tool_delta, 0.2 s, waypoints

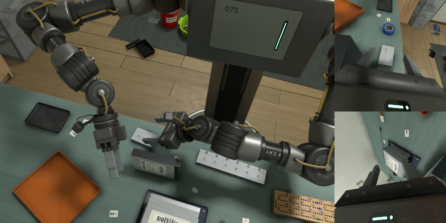R -143 743 310, 20 60 -77, 1 79 62, 62. L -55 829 485, -75 56 34, 41 1 91, 77. Base. Camera 905, -1 83 56, 100 1 0

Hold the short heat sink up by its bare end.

R492498506499501503500 L494498510500500500500 B500500500
